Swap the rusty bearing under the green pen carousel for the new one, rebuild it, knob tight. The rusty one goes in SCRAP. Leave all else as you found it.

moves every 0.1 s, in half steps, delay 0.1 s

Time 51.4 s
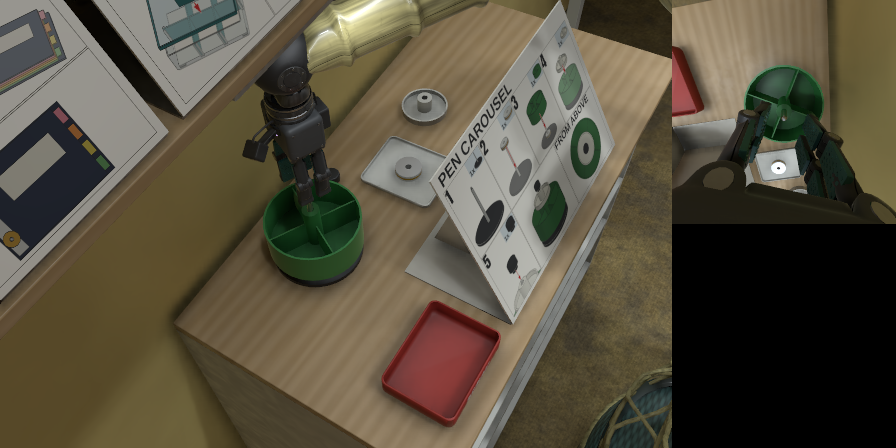C554 R470701416500600500448500585044e584637457

R500544500
R500556500
R500562500e490526513
R498562501e489528515
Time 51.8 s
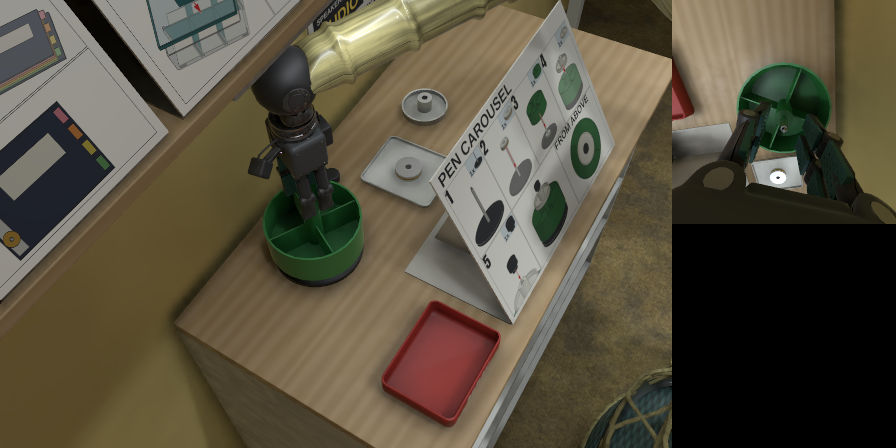C554 R470712416500600500447500585044e583639458

R498548501e492520509
R502532499
R502518499
R500510500
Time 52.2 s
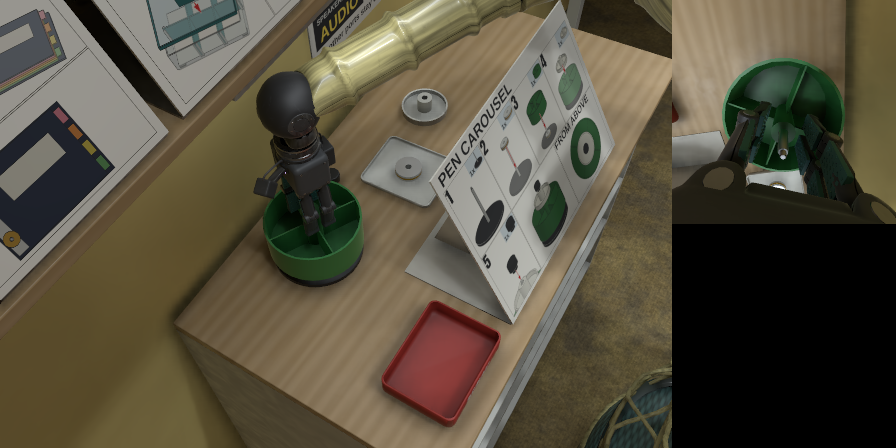C554 R470721416500600500448500585044e581644460

hold
hold
R500498500500500500460
R500498500500500500460
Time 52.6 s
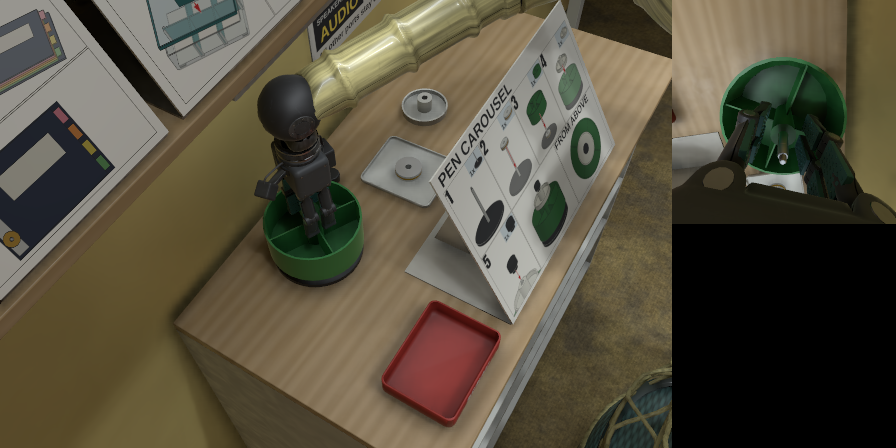C554 R470722416500600500448500585044e581644460

R499500498500500500460
R500500497500500500468
R500500500
hold
hold
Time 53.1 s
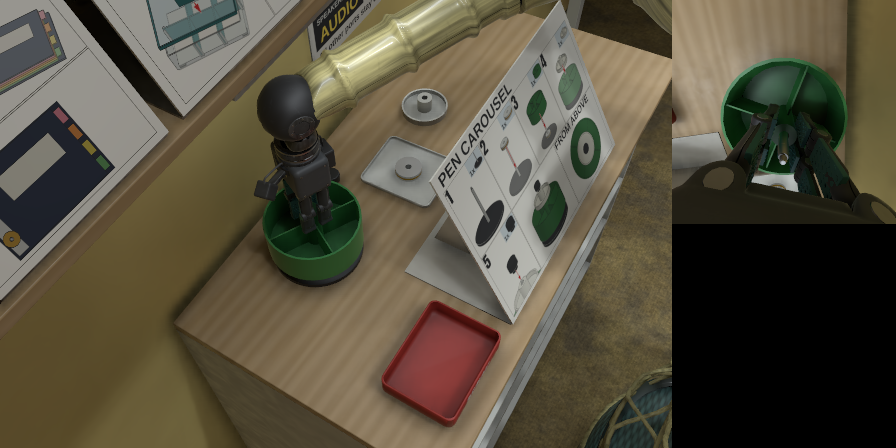C554 R470722416500600500448500585023e580644460

hold
R500482500
R500462500
R500434500e511478494
R500412500e512474490
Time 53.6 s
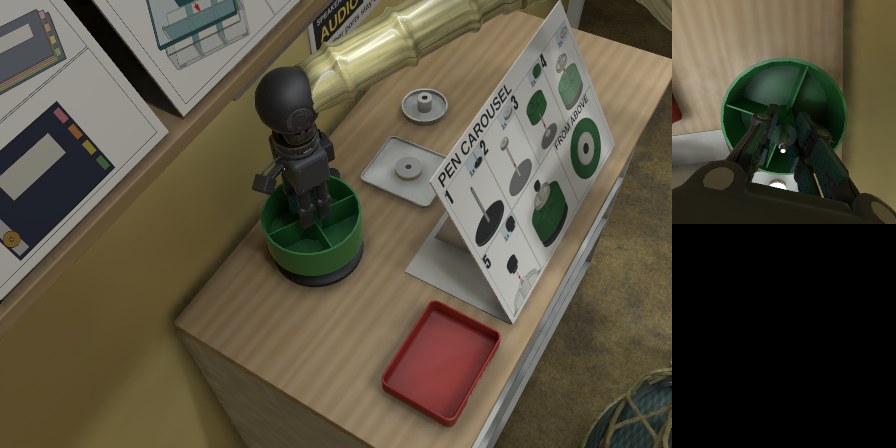C554 R470717416500600500448500585023e581643459

R500402500e513468484
R500398500e512468480
R500410500
R500432497
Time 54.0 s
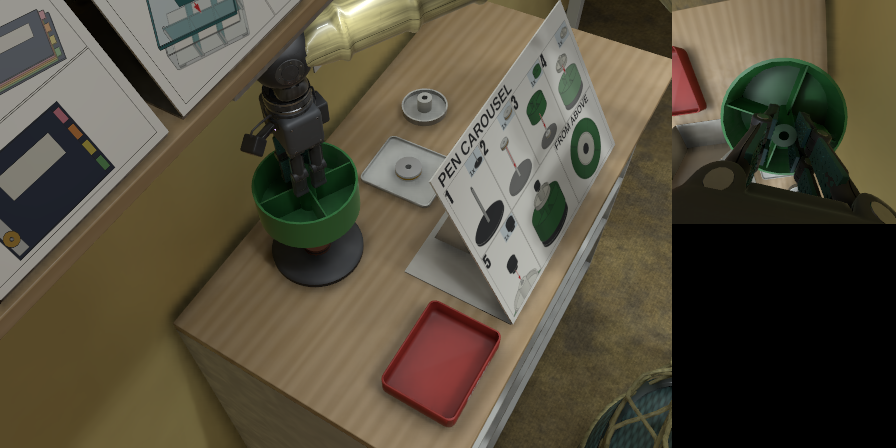C554 R470696416500600500447500585023e584636456

R500460490500508500500
R502482483500516500500
R502494475500524500500
R503496466500530500500
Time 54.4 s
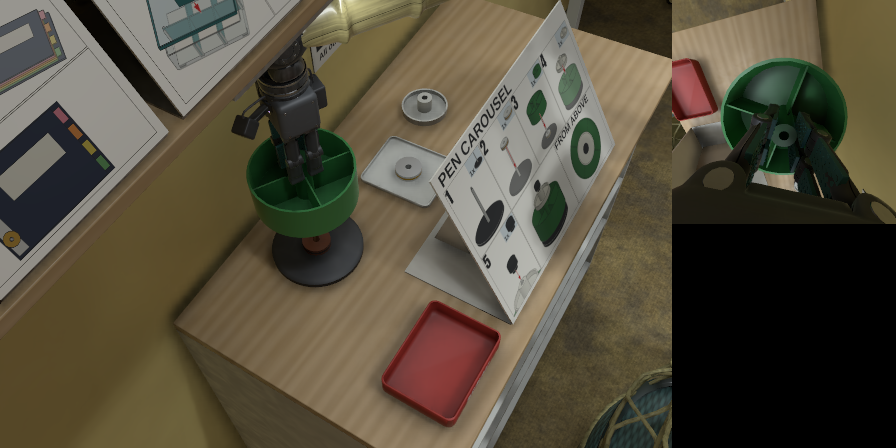C554 R470689413500600500455500589023e585632452

R504498463500534500500e498488478
R502498462500534500500e496490480
R504496463500534500500e498488476
R502496462500534500500
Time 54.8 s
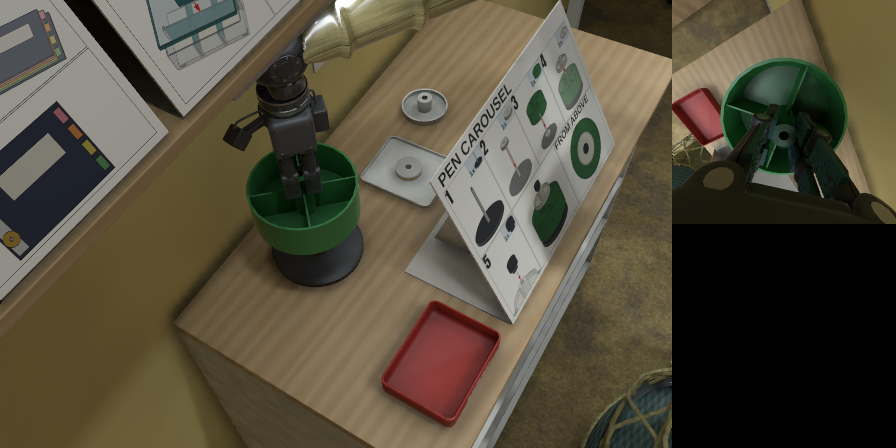C554 R471689405501600500479500598023e584630448

R502498462500534500500
R504498463500534500500
R504498463500534500500
R504498463500534500500
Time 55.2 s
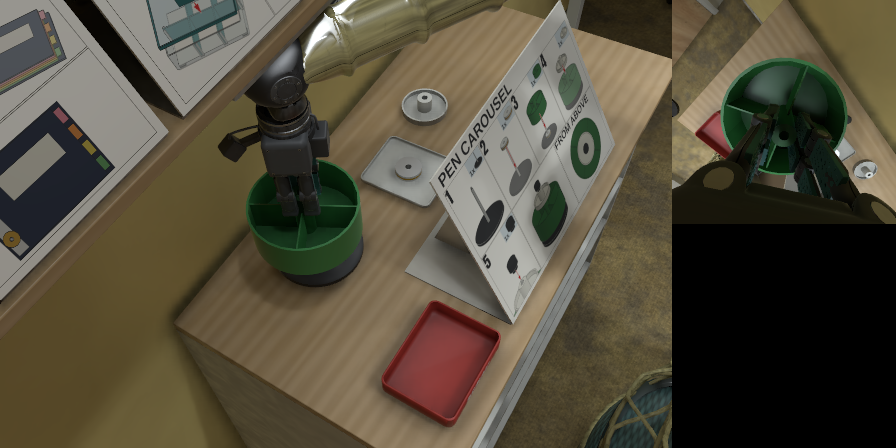C554 R471689397501600500506500600023e584627441

R503502466500534500500e499492477
R502502467500534500500
R503504469500534500500
R503508469500532500500
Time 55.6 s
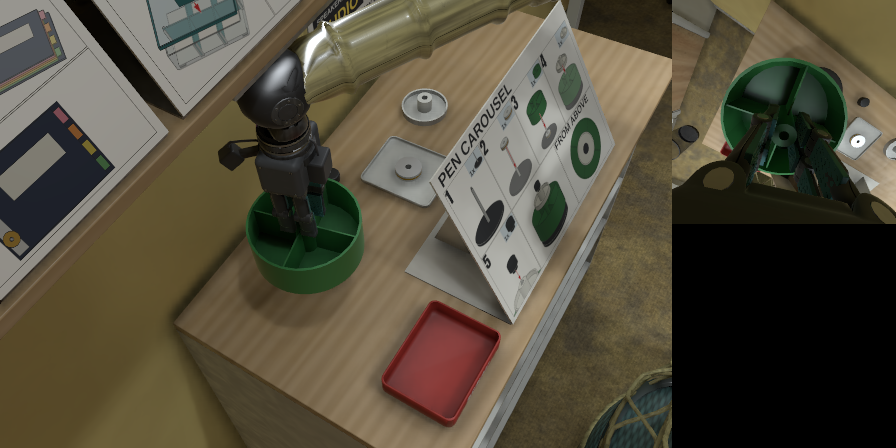C554 R472689390501600500532500595023e584624435

R503514466500534500500
R502518465500534500500
R503532456500534500500e494500474
R505548452500534500500
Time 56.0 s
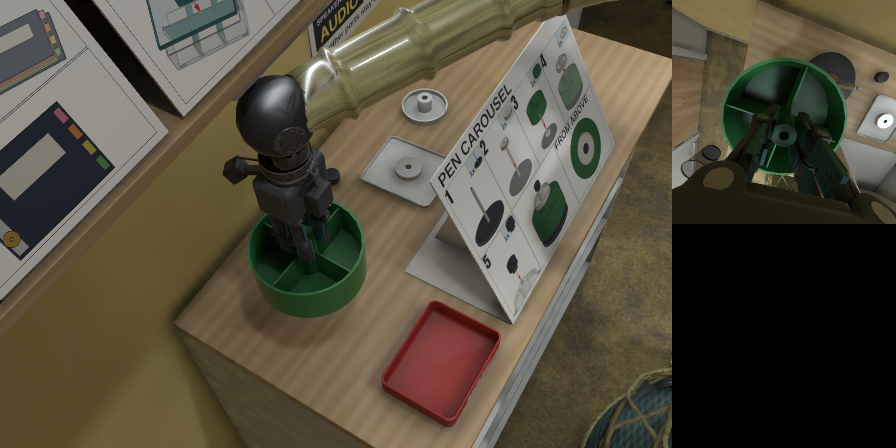C554 R472693382501600500555499583023e583622428

R504560455498534501500
R505564459500534500500
R503566466500534500500
R501570470500530500500e484516477
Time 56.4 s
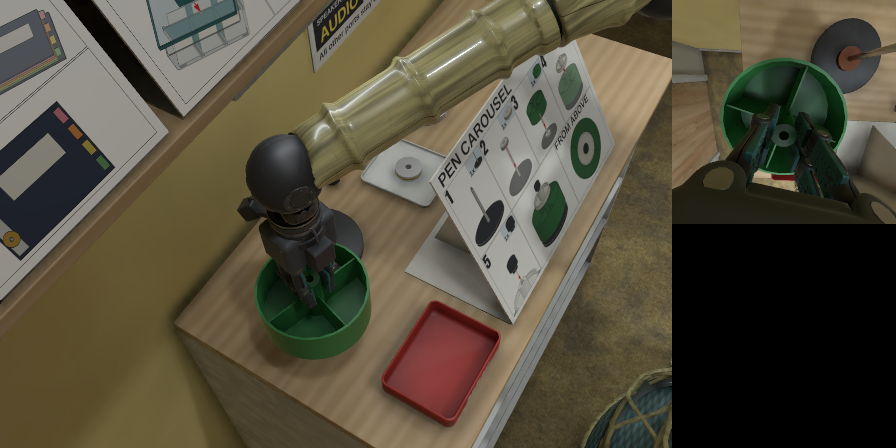C554 R473705374501600500573499568023e581623421

R502576483500518500500
R502582490
R500566497
R500544500
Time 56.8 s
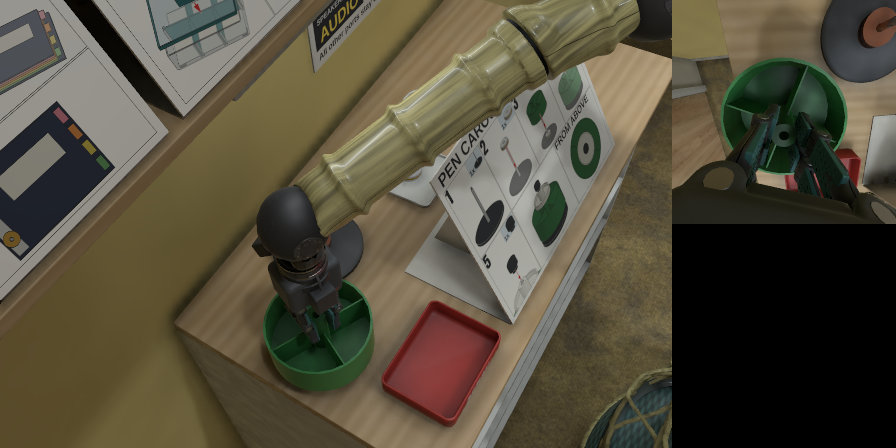C554 R473725369501600500582499557023e577628418

R503522500
R502510499
R500502500
hold
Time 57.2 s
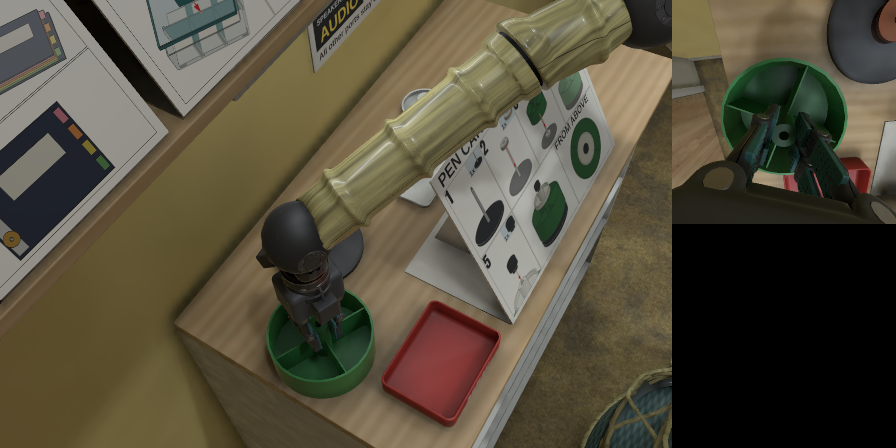C554 R473730369501600500582499557023e576630417

hold
R500500500
R500504500
R500508500e498506507
R500498500
hold
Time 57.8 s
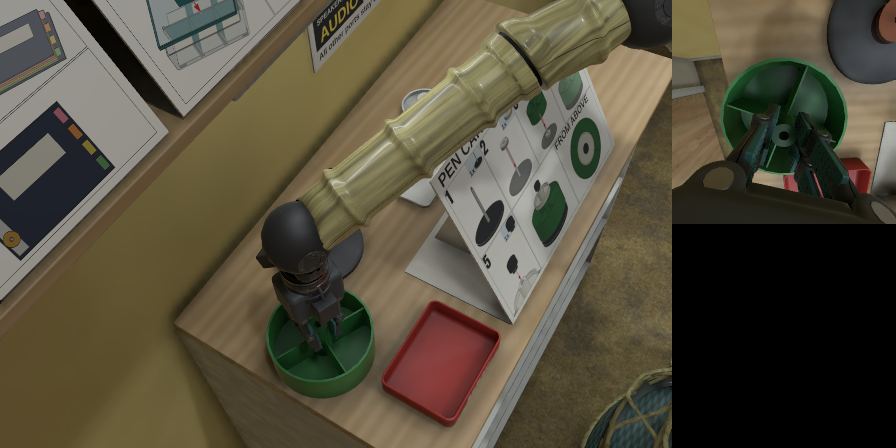C554 R473730369501600500582499557023e575630418

hold
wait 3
R502498499500500500521
R500496500
R500480500
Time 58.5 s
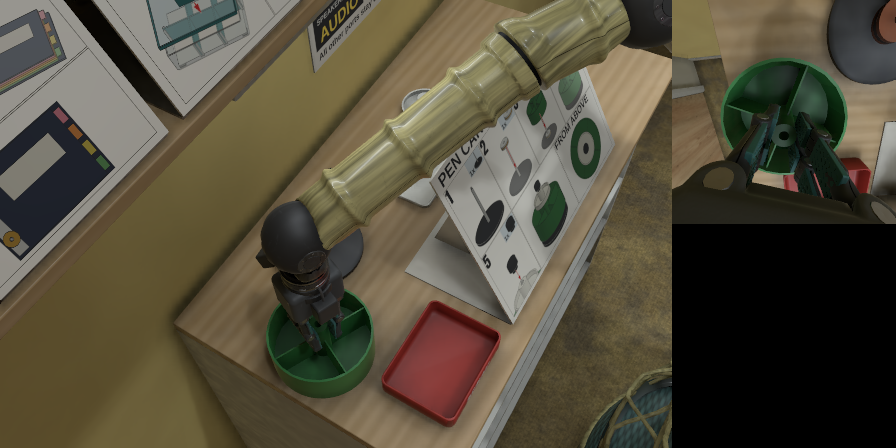C554 R473730369501600500582499557024e575630418

R501462502
R501438502
R501424502500502500520
R502438509496506501500
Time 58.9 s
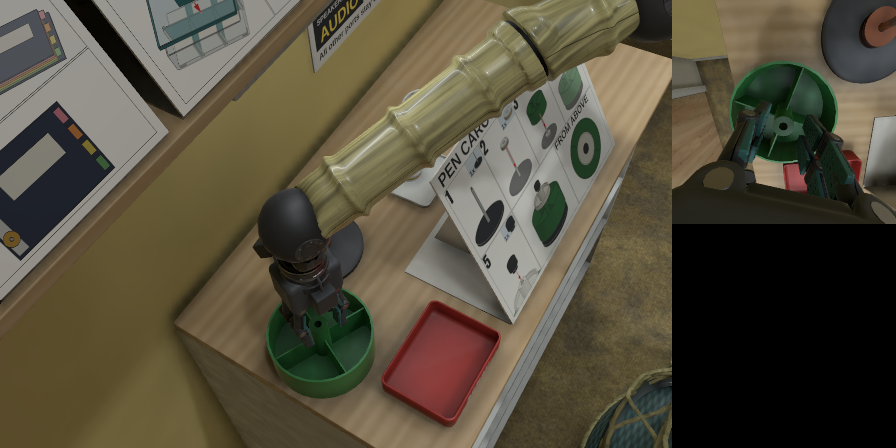C554 R473722369500600500582500557045e578627417

R501460520491512502500
R501478530487520500500
R502486534483528501500
R505488537480530501500
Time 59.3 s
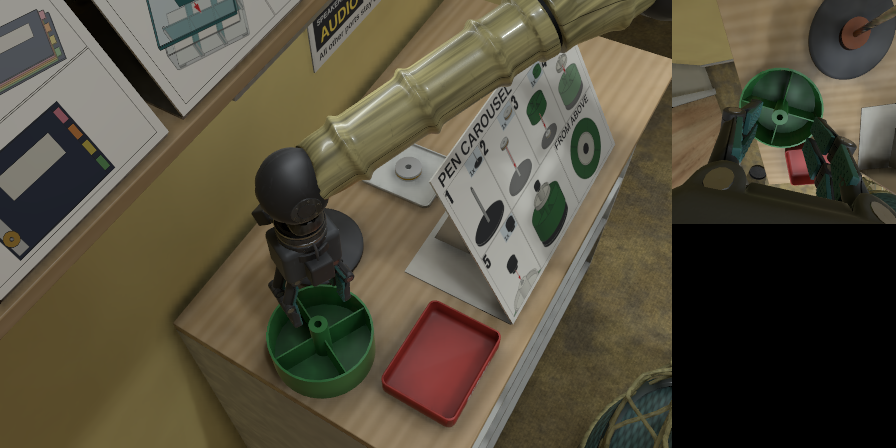C554 R474712373499600494587503549064e582623422

R505486540478530502500
R502486540480530504500e524492563
R503488539481530502500
R505488540480530501500
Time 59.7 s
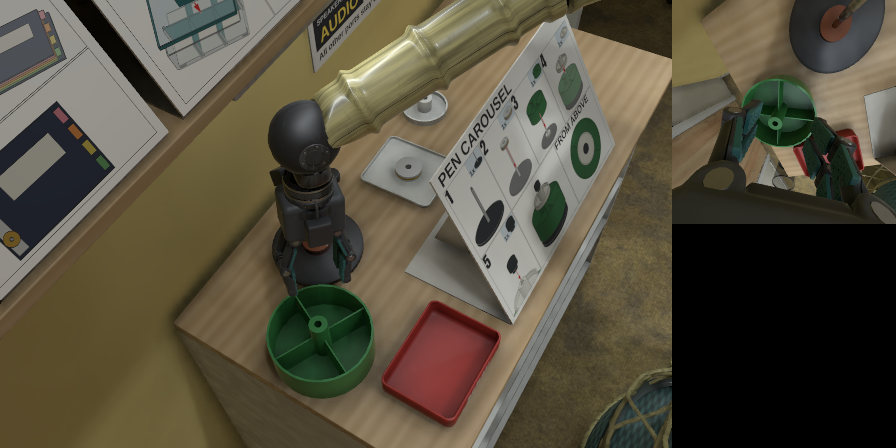C554 R474709381494598480596511527064e587620434

R503488542478530502500
R503488542480530504500
R503488542481530502500
R503486539480530501500
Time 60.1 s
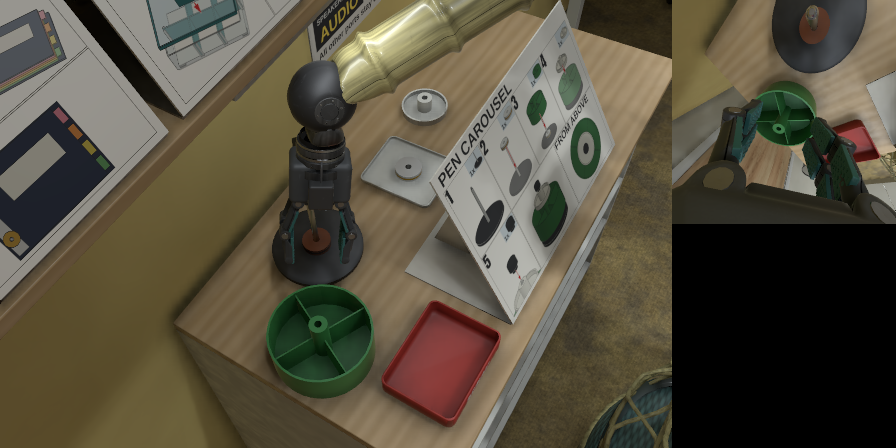C554 R475706391486594468599515502064e593619446

R503486539480530501500
R503490539481530502500e532500551
R504492536480530504500e532500551
R502492540478530502500e532498546
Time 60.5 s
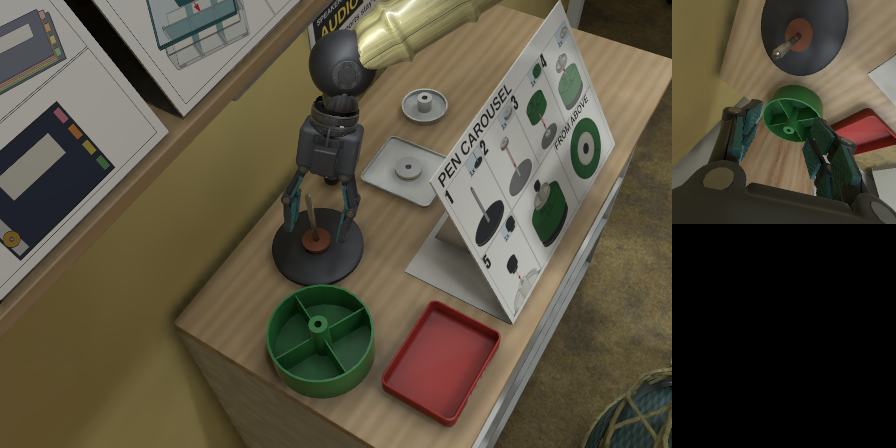C554 R476704398478589459597515480064e600617456

R502490543478532502500e534498545
R503494542481528502500
R503496539484524503500
R502498527488518502500
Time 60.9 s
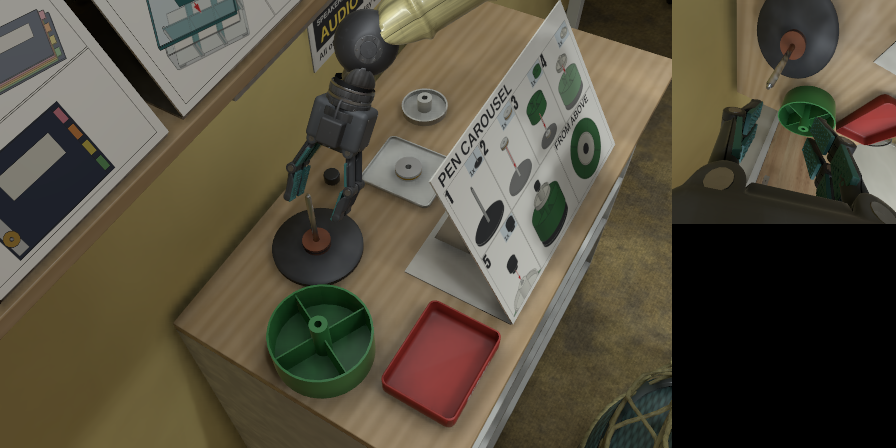C554 R476702407466581453589512455064e607617466

R500500518493514501500
R501502514493512501500
R502502519490514500500
R502506527486520501500
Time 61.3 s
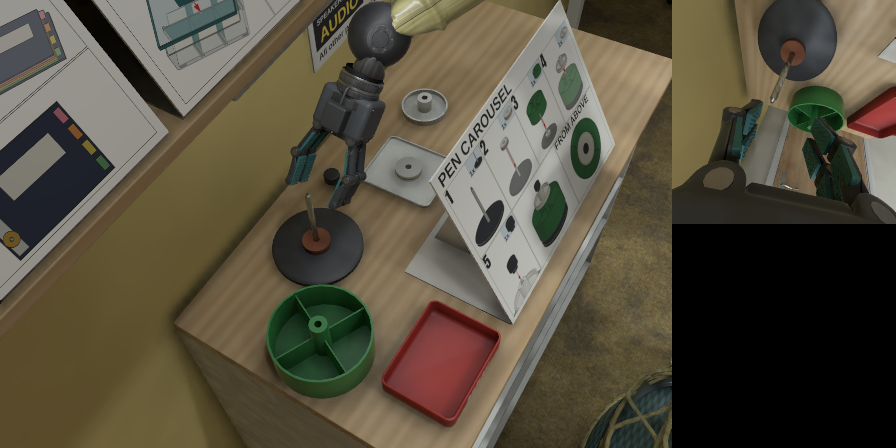C554 R476702413458576451581508442064e611617470

R503516529484524503500
R502542527488520502500
R502568522493514501500
R500588516493510501500e484546537
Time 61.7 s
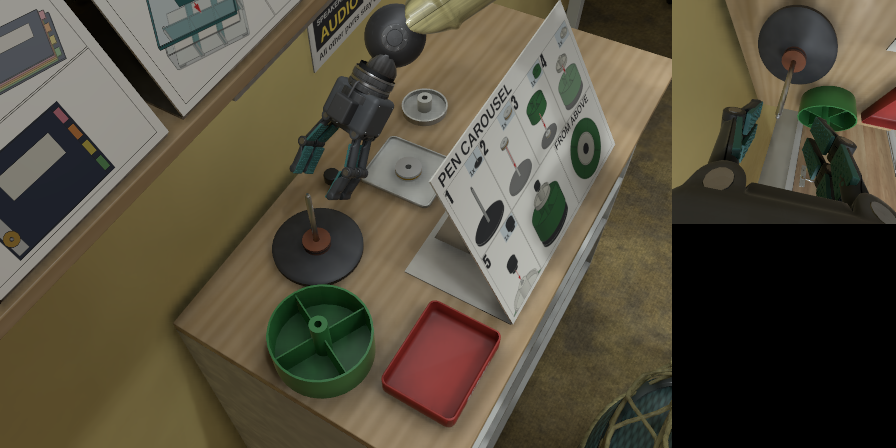C554 R477706419449571451571502430064e614619476

R500590510496506501500e481552536
R501574507498504501500
R501550502
R502522499500502500500
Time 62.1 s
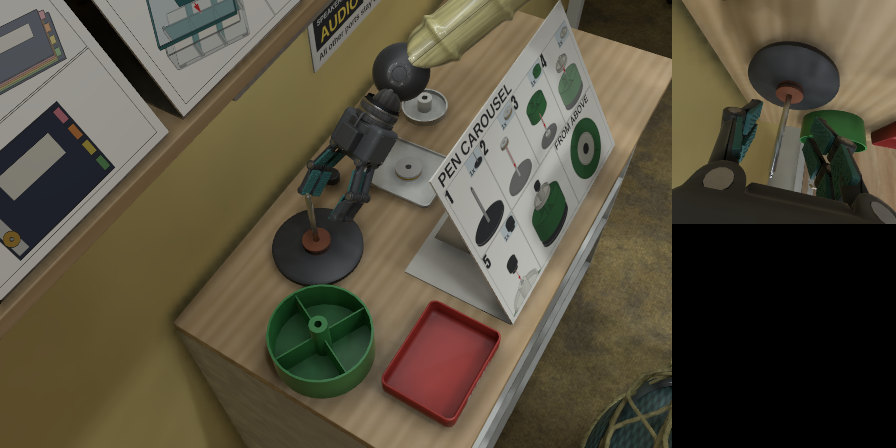C554 R477725422446569451567500426064e610629482

hold
hold
hold
hold
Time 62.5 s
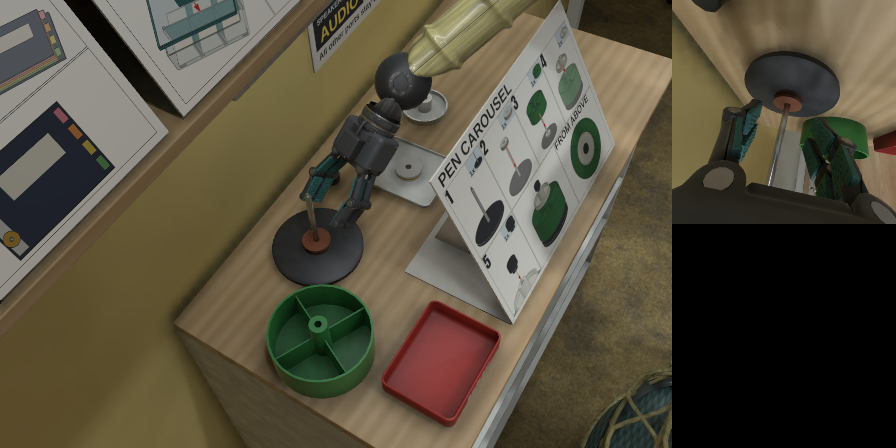C554 R477727422446569452566500425064e609630483

R500500500
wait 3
R494508492
R486518486
R477532478
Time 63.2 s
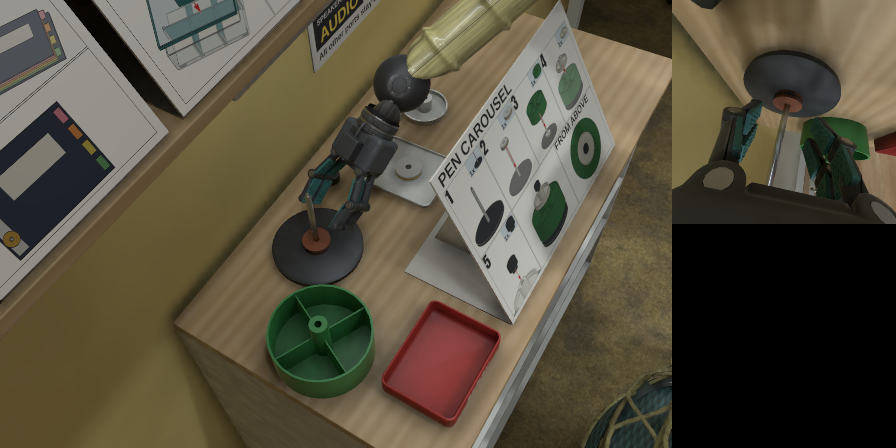C554 R476729421446569452567500425064e608631482

R473538473
R477532475
R483522483
R490512490
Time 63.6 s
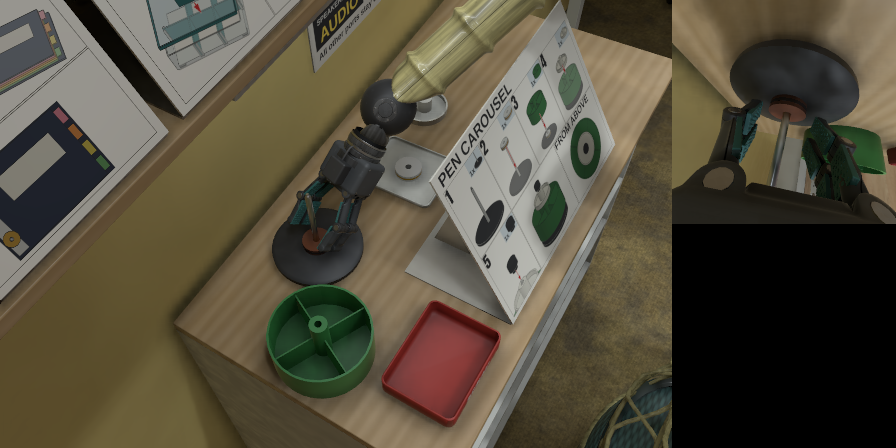C554 R471735416446569452567500425064e601635479

R495508494
hold
R500500500
R500498500500500500472
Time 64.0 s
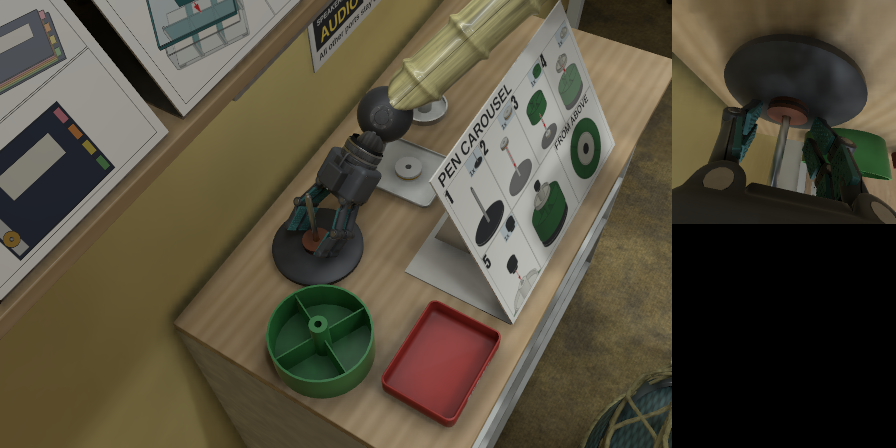C554 R470737415446569452567500425064e599637478

R500500500
hold
hold
hold
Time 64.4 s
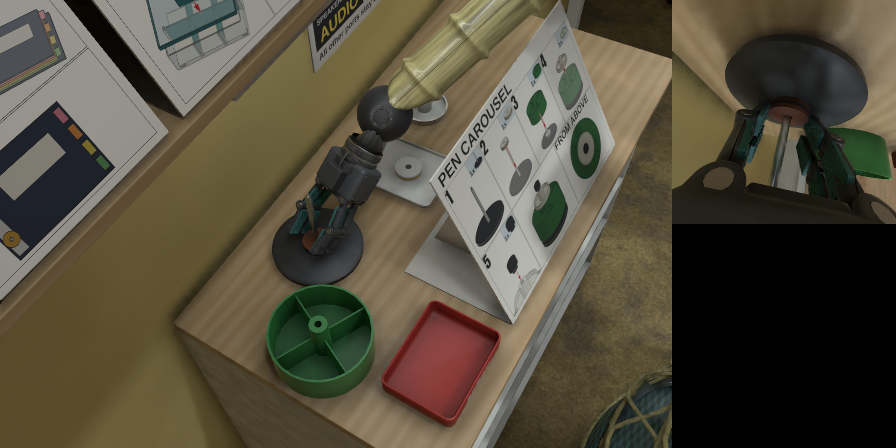C554 R469737415446569451567500425047e599637479

hold
R500482500
R500460500
R502428499
R502406499e530454486
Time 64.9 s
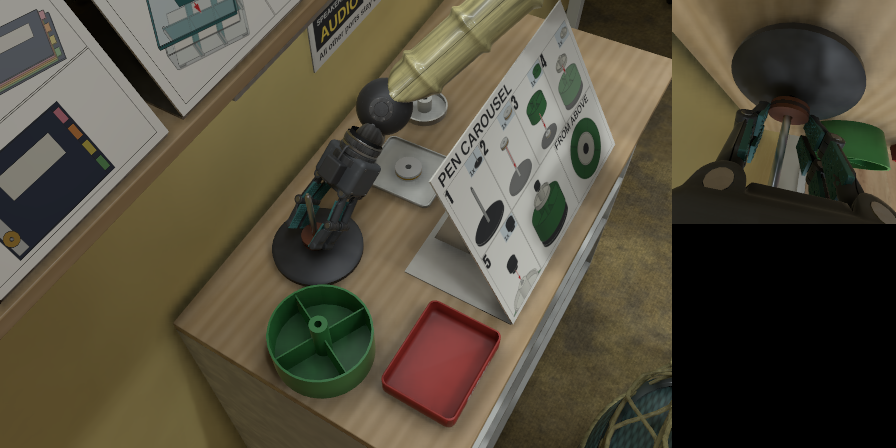C554 R470732415446569452567500425047e600634478

R500396500e533452486
R500394500e532450479
R500396497
R500406497
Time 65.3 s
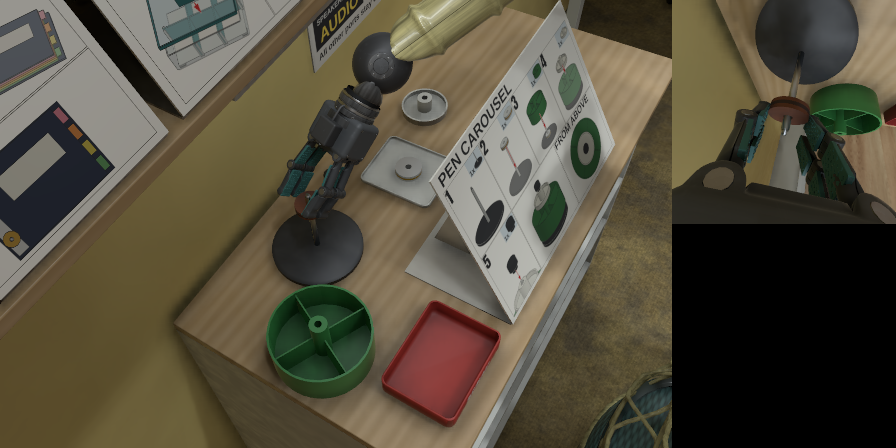C554 R470709415446569452566500425047e607623474

R501430494
R500458487500498500500
R499484477502498499500
R500500466503498497500
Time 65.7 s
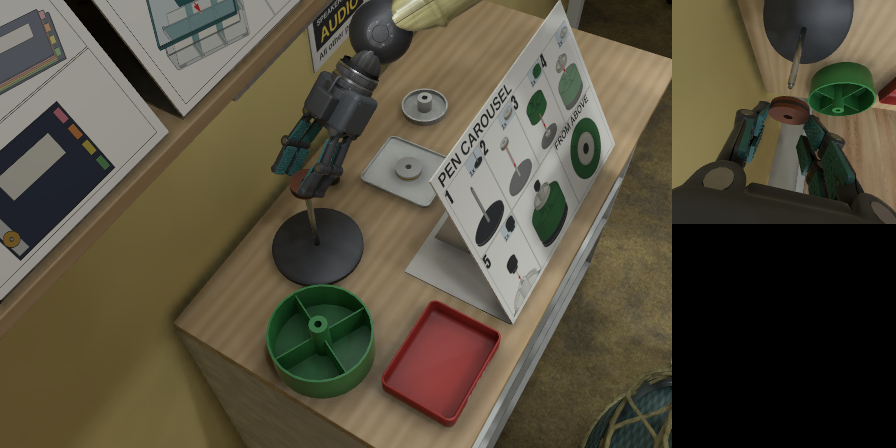C554 R470696413447569451567500426047e611616469

R503514441506494495500
R502526418509492492500
R501534403511492491500e462488428
R503536399511492491500
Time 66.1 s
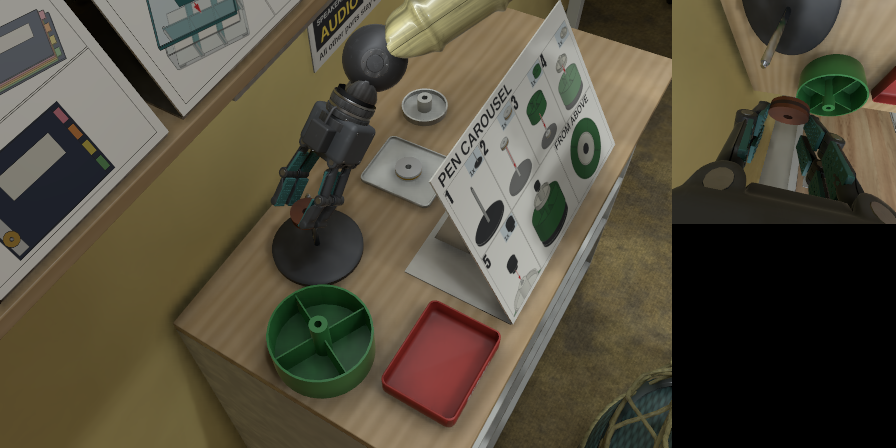C554 R470700399452574453570501429047e607613459

R508536400511492491500
R516536399511492491500
R533538408511490491500
R553538420511490491500
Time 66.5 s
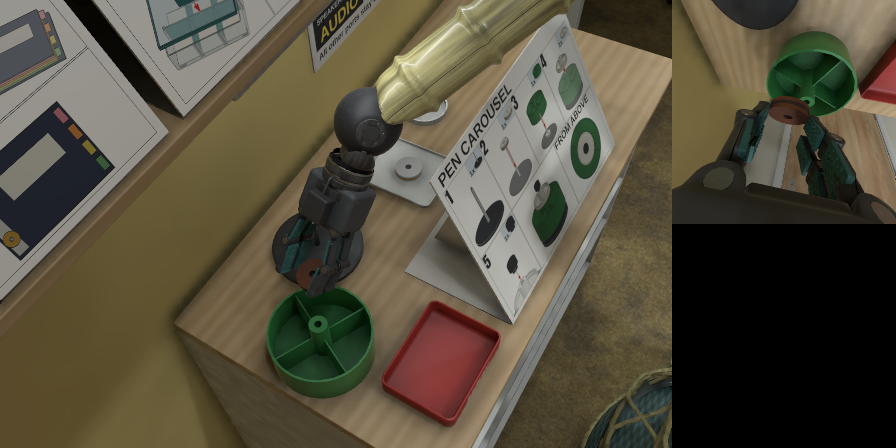C554 R472708379459580456574501433047e599611441

R573536437511490491500e512476451
R589536450511490488500e521474462
R595536461511490488500e526470466
R594534464510492490500e528470464
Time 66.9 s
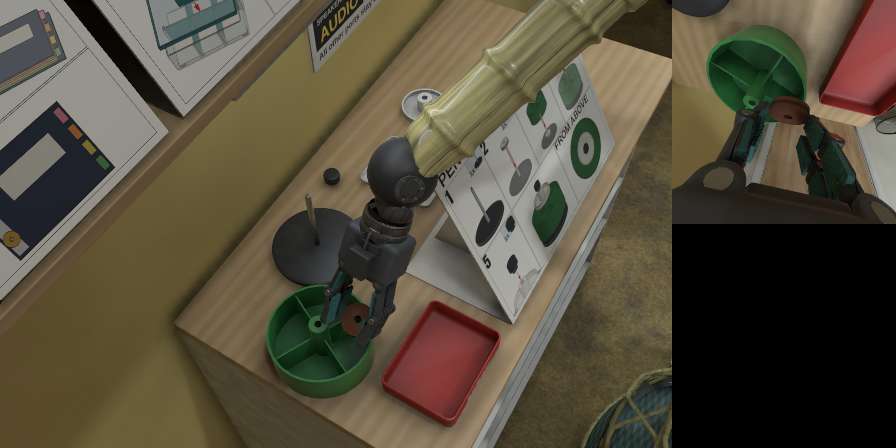C554 R490718364469587461579501439047e601605429

R593534465510492490500e526472463
R587532467511492491500e525476464
R566522477508494494500e518482472
R544516484505494493500e512490480
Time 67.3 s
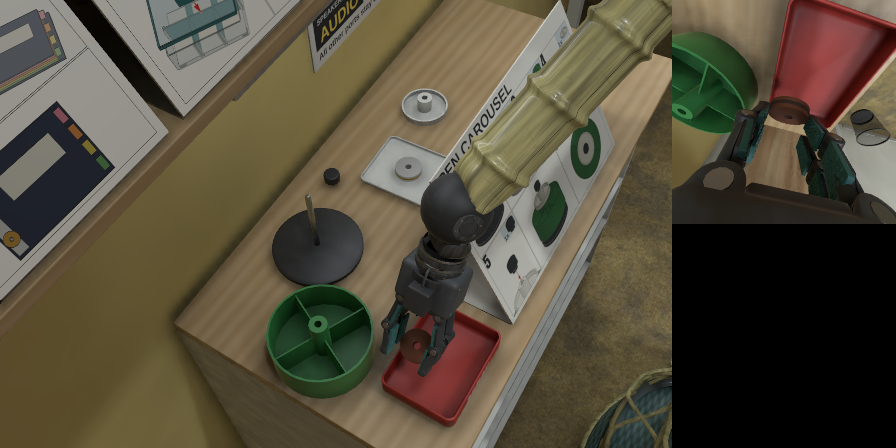C554 R509725357477591467583501444047e607599421

R522508492
hold
hold
hold
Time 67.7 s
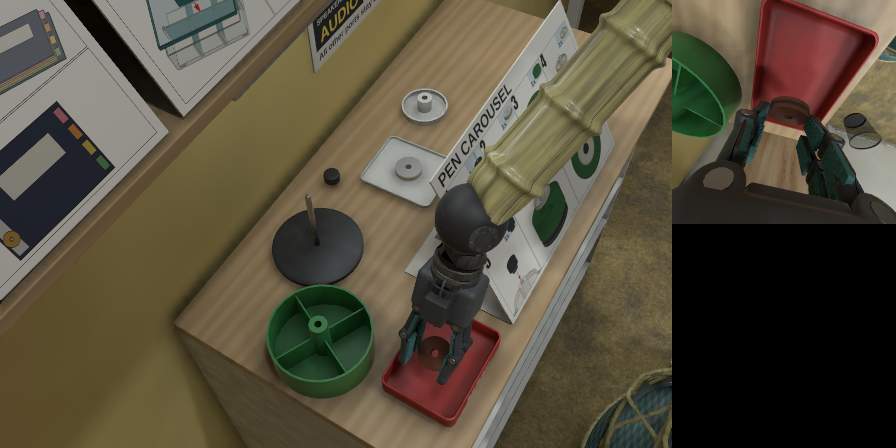C554 R513727355479592467584500446047e608598418

hold
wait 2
R506510501
R510522500
R507536499
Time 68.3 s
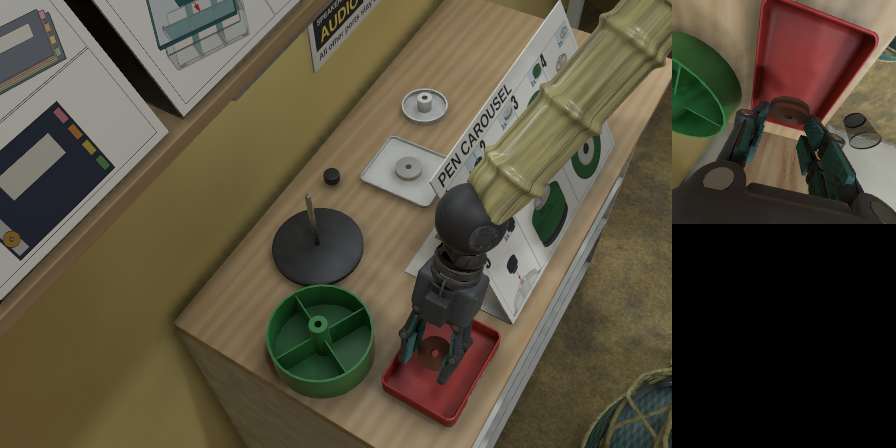C554 R513727355479592467584500445047e608598418

R504544499
R502540499
R500528500
R503518500
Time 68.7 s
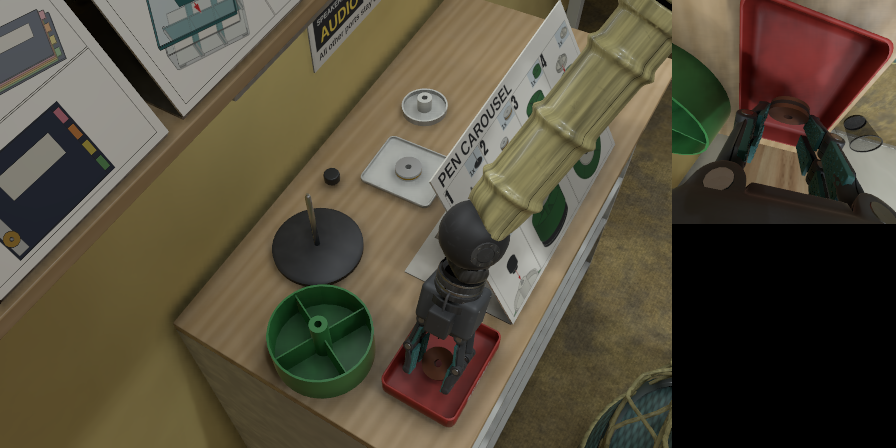C554 R515735355479592467584499445047e604601418

R500512500
hold
hold
hold
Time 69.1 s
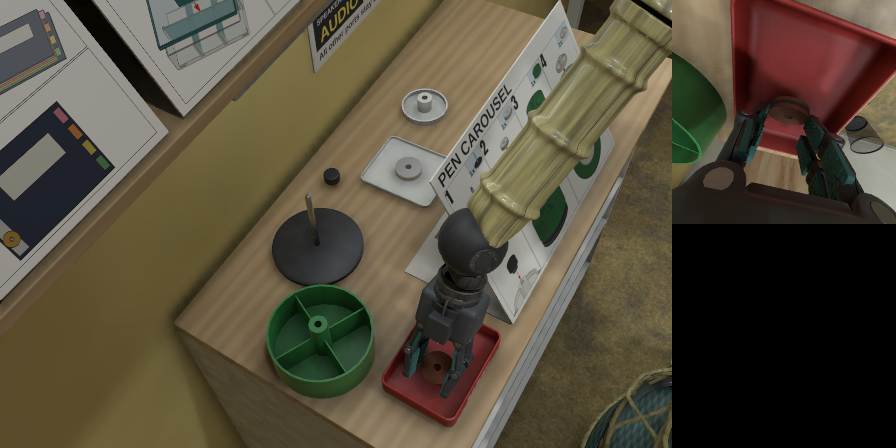C554 R514739355479592467584500445047e602602417

R502500499
R502504499
R500500500
hold
R500498500
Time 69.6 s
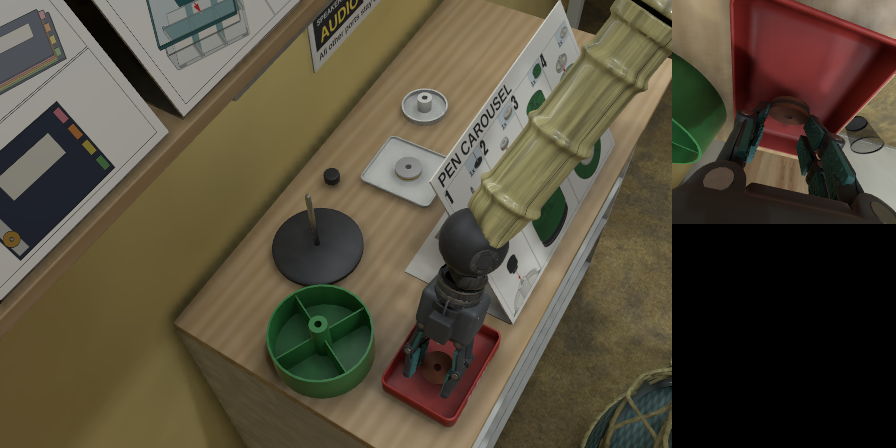C554 R514739355479592467584500445047e602602417

hold
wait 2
R500498500500500500510
R500496500500500500509
R500482500
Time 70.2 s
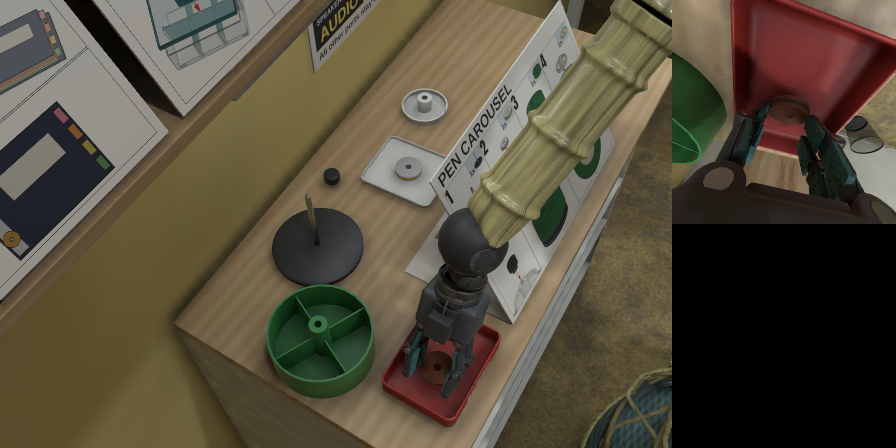C554 R514739355479592467584499445055e602602417

R500464500
R491442505
R479426512498498501508
R454426523497498503500
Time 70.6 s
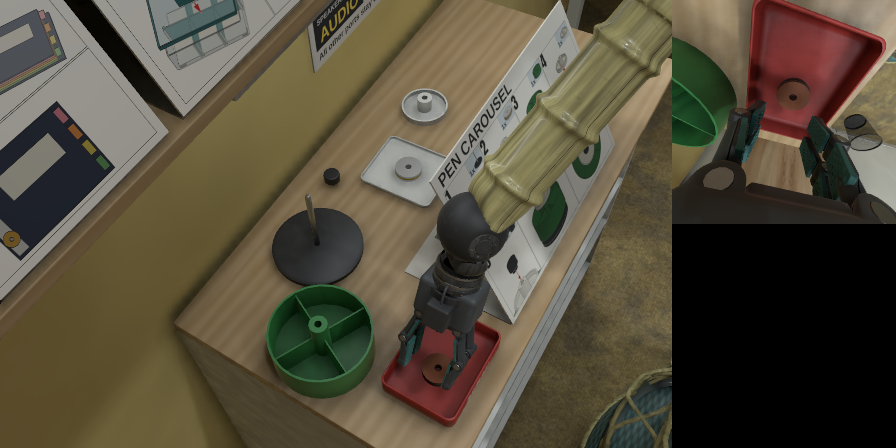C554 R513729356479592467584500446056e606599417

R431440536494496502500e489516553
R416460543491494502500
R409474549490494503500
R412488554491496505500
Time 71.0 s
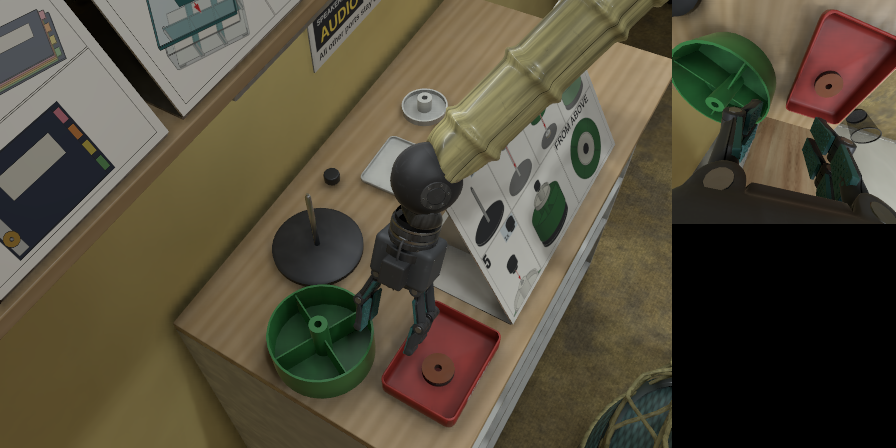C554 R498717364479590462586498449064e605602427

R424500562492496506500e462554567
R454510579491494505500e480550589
R488514595489494506500
R516514601489494506500
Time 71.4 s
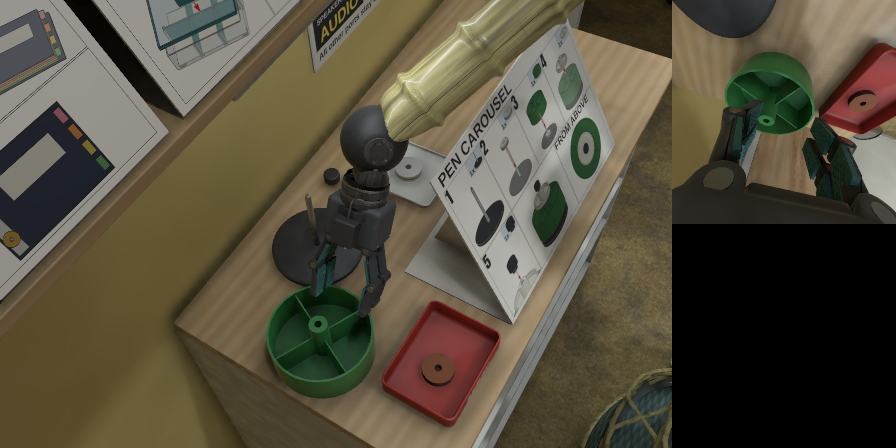C554 R484717379478586455588498453064e598613443

R530514597491494505500
R536516597491494505500e543528602
R536516597491494505500e545534602
R536516597493494504500e546536597
